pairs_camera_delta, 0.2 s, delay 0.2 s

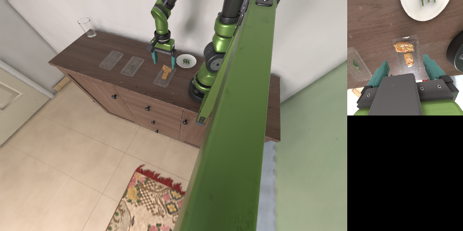R -48 -282 626, -1 44 90, 93 33 -16, 94. Camera 525, 0 -44 -90

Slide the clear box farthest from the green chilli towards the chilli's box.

position x=+10 y=+9 z=+14 rotation rx=+0.0 ry=+0.3 rz=-0.1
